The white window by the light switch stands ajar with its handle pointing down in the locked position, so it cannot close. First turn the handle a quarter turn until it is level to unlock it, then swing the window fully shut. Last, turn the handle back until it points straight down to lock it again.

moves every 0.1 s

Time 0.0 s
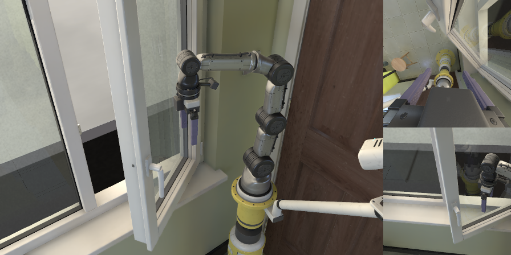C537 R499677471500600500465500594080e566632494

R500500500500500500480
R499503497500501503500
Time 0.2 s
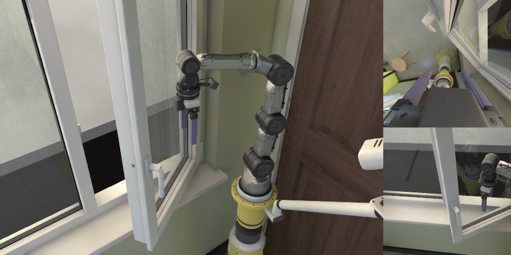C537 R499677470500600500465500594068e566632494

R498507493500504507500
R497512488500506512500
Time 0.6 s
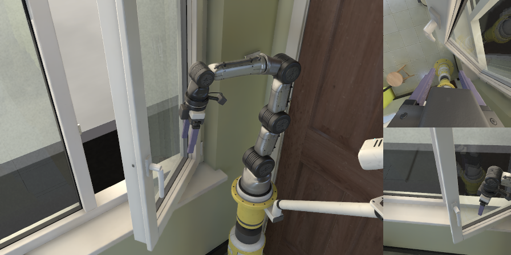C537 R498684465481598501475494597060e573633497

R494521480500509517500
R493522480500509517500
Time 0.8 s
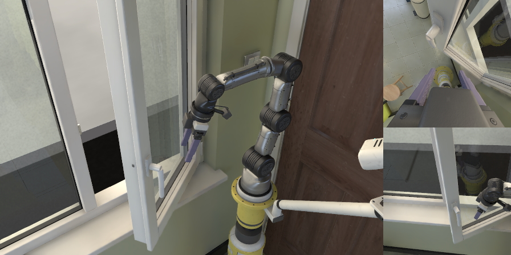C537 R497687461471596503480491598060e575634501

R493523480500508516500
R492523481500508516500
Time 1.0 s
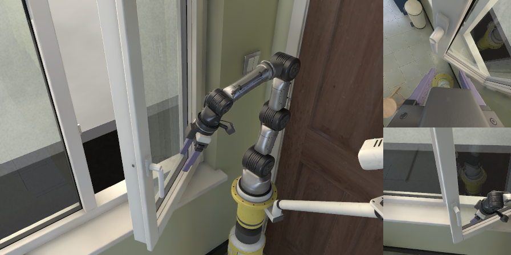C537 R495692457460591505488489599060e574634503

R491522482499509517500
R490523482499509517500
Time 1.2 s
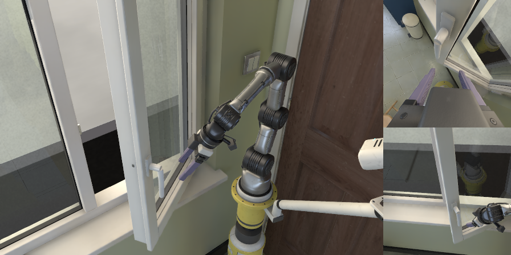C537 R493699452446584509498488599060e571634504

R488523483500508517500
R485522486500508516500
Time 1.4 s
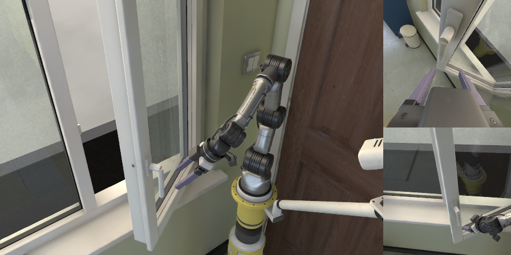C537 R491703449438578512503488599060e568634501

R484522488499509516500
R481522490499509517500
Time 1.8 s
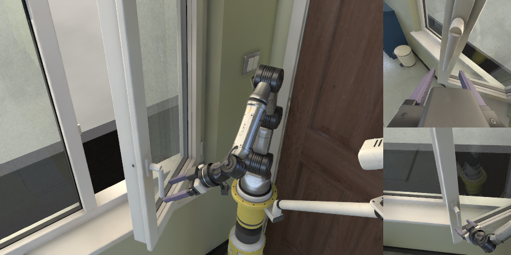C537 R482713444421558521520492598060e559636487

R478512501500509517500
R481508503500508516500
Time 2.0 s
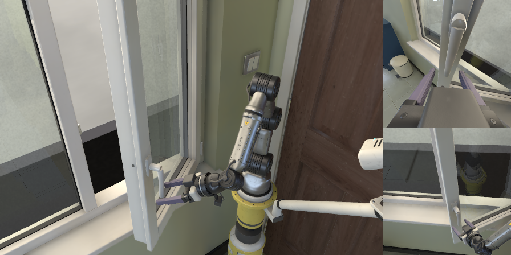C537 R477716445416547527528495596060e556639479

R485505504500507514500
R489503505500505511500
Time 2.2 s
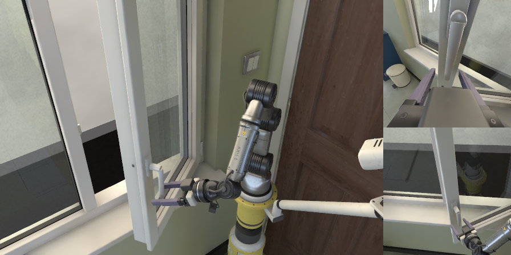C537 R474717445414541530532497595060e553641474

R492502504500504508500
R495501502
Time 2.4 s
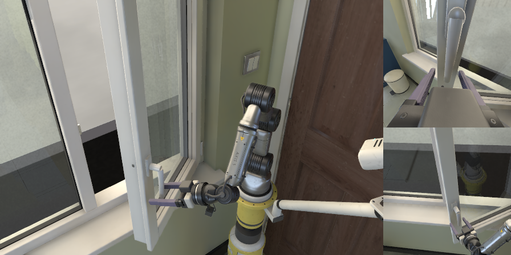C537 R473717446412535533535499594060e551643471

R498501501
hold
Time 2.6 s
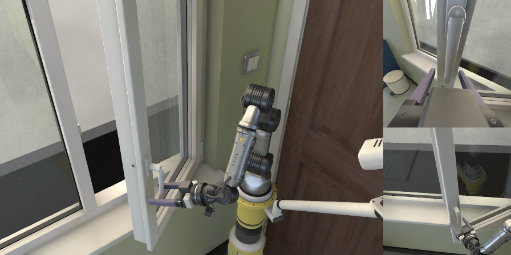C537 R472717446412535533535500594060e551643470

hold
R500500500500500501460
R500500501500500501460
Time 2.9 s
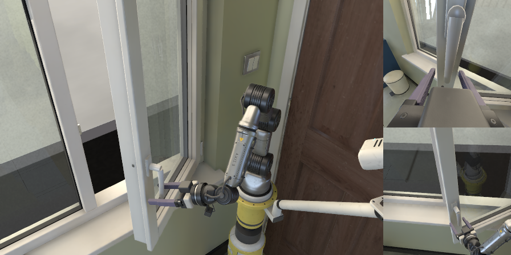C537 R472717446412534533535500594058e551643470

R501500502500500500460
R501500502500500499460
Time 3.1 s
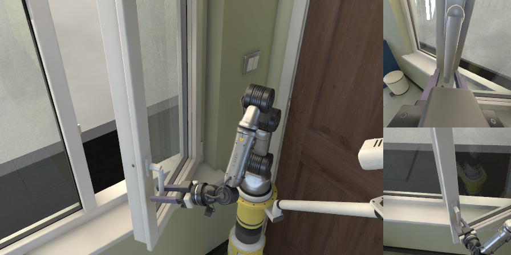C537 R472717447412534533535500594029e551643470

R501500502501500499471
R503499510507500497500
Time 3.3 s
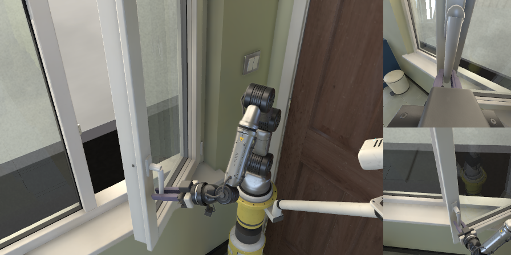C537 R472717447412534533535500594017e551643471

R507498519515500494500
R510496527520502493500
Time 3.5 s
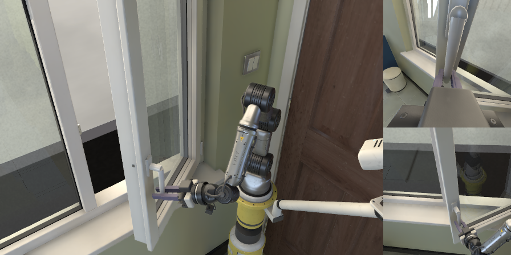C537 R473717448413535534533490594017e551642471

R510494529521502493500
R510491530521502493500
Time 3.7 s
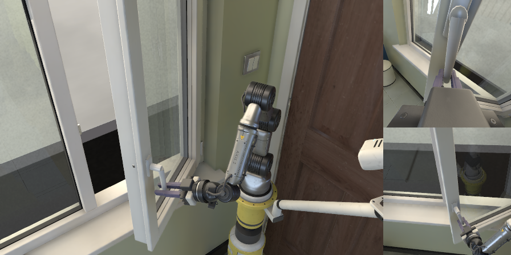C537 R475717452414534539532476592017e551642472

R510489530521502493500
R509487528521502493500
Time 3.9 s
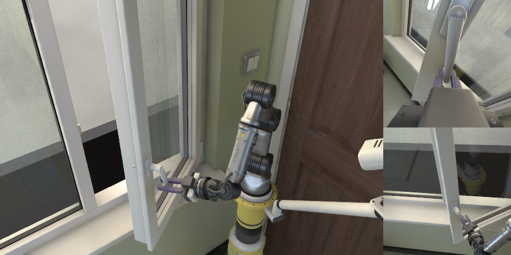C537 R476715457416533543530461587017e552641473

R508485526521502494500
R508483525521502494500
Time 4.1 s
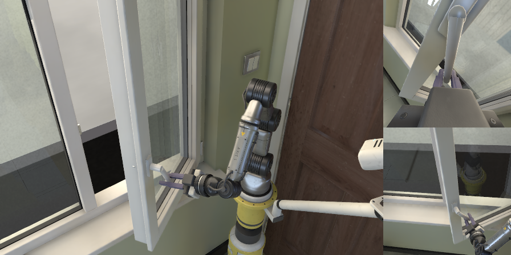C537 R478713460418531548527448581017e552640474

R507482523521502494500
R507480522520502494500
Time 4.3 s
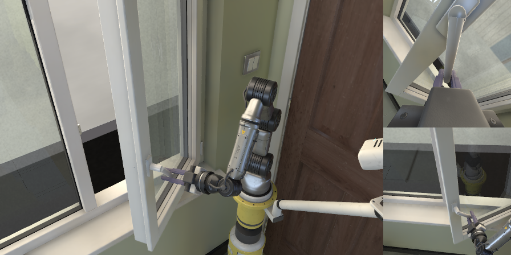C537 R479711464419528552524435572017e553640475

R506479520521502494500
R506477519521502494500
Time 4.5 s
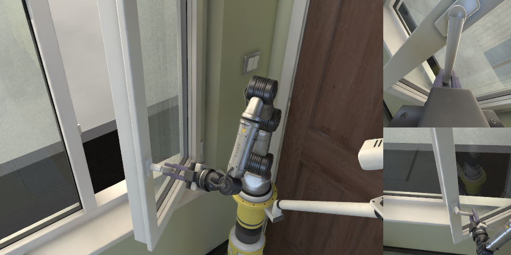C537 R480709466420525555522427565017e553639476

R505477518521501494500
R505475516521501494500
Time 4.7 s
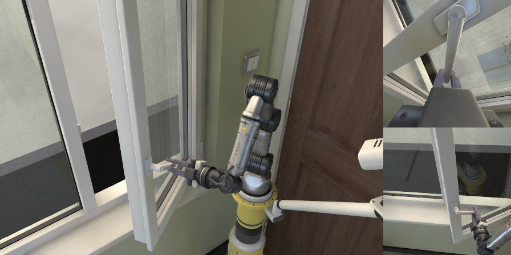C537 R481704470422520559517416551017e554638477

R505475515521501494500
R504474514521501495500
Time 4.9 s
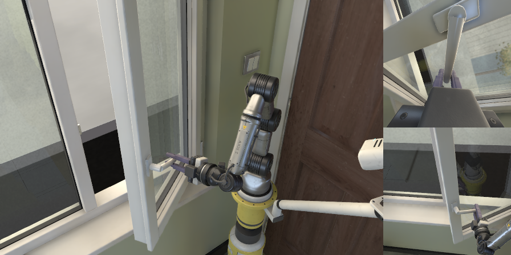C537 R482701472423516561512409539017e554638478

R504473512521501495500
R503472511521500494500
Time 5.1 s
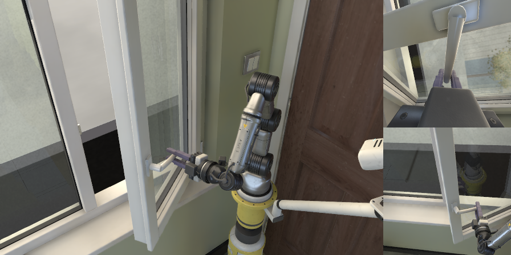C537 R482696473423511563507404526017e555637478

R503471509521500494500
R502471508521501495500
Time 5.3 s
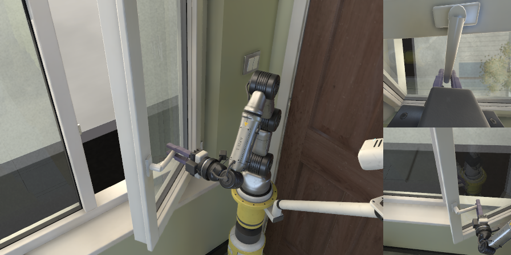C537 R482692474423507564502401512017e555637480

R500472506519501496500
R495480507513503498500
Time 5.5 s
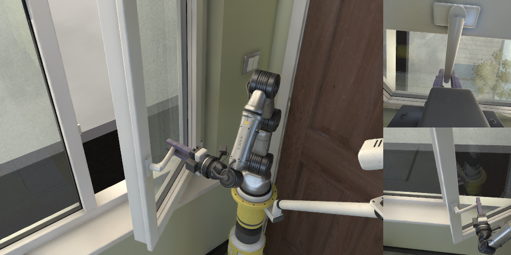C537 R482689474424503565498400502017e555636480

R488488509506505500500
R479492513502507502500
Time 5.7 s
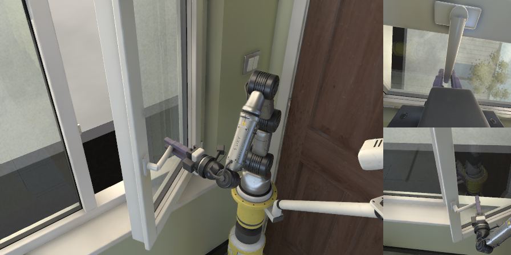C537 R480688475426501567496400497017e554637478

R472495516500510503500
R465498519499512503500
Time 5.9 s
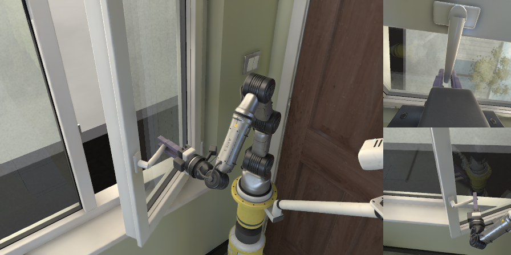C537 R474688478431500572498400499017e549638475

R462500522499513502500
R462501524499513501500
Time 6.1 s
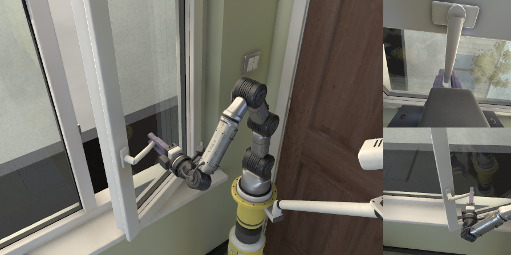C537 R465688482439500579499400500017e542640472

R463502525499513501500
R465502526500513501500
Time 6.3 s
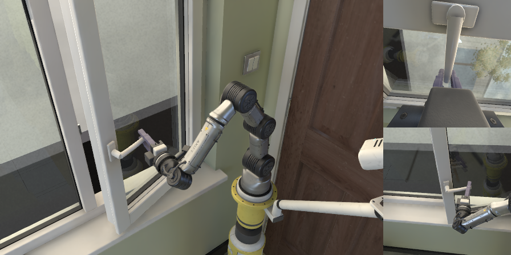C537 R457688487448500585499400500017e534642470

R467502527500512501500
R471502526500511501500
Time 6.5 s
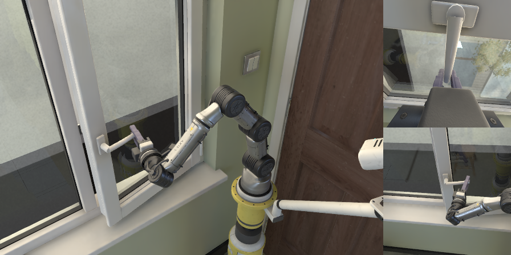C537 R450688493457500590500400500017e526645469

R476502523500509500500
R482502518500507500500
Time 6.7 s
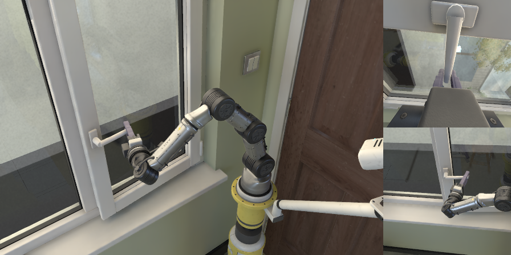C537 R444688499464500593500400500017e520648469

R486502514500505500500
R490502510500503500500
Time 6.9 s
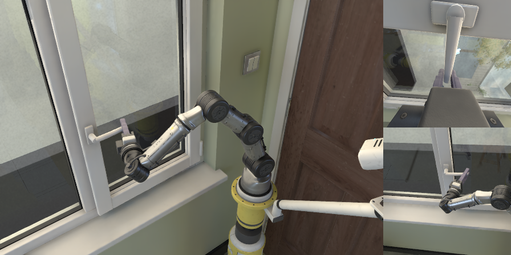C537 R441688502469500595500400500017e516650470

R492502508500502500500
R494502505500501500500
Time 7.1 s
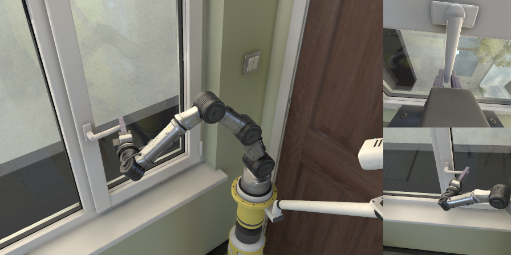C537 R440688503471500596500400500017e515650470

R495502505
R494502505500501500500
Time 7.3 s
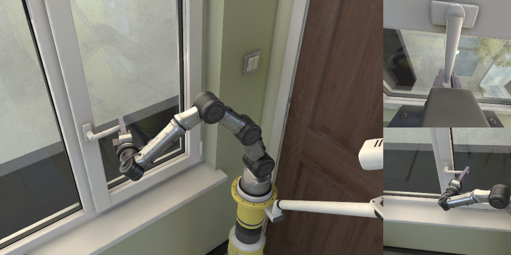C537 R440688503471500596500400500017e515651470

hold
hold
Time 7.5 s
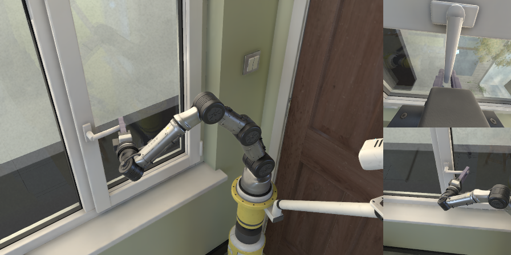C537 R440688504472500596500400500017e514651470

R495511503495499507500
R495520501490498513500
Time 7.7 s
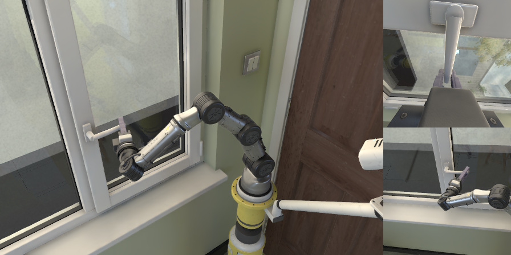C537 R440688503472500596504400501017e514651470

R494529500486498516500
R492533498485498516500
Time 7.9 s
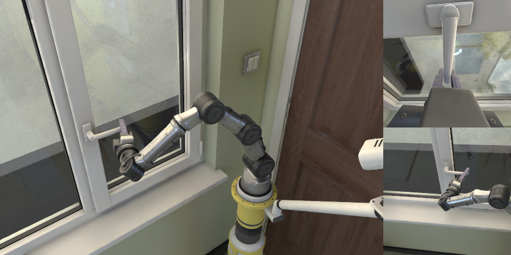C537 R440692503471504596516402509018e514651470

R490533497485498516500
R488532495486498516500
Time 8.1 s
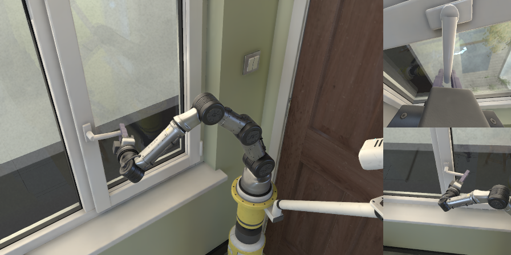C537 R439695503470508595525404516018e514652470

R486531494486498515500
R485529493486498515500
